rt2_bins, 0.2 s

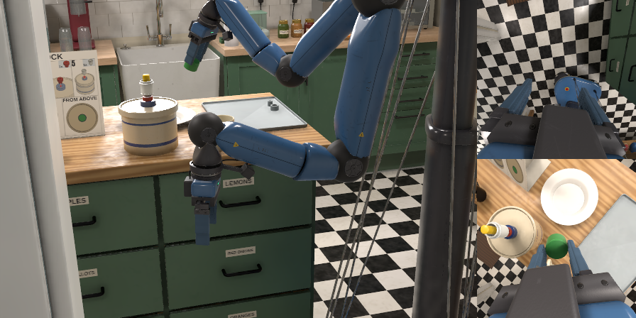R 632 -368 260, 43 -12 -90, -28 -96 0, 44. L 423 354 32, 4 2 -100, 9 -100 -1, 94. Base. Camera 109 1520 638, 19 -92 -35, -98 -19 -3

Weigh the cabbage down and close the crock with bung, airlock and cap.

0 149 157 139 128 128 142 163 128 128 128 128 128 128 0 128 128 128
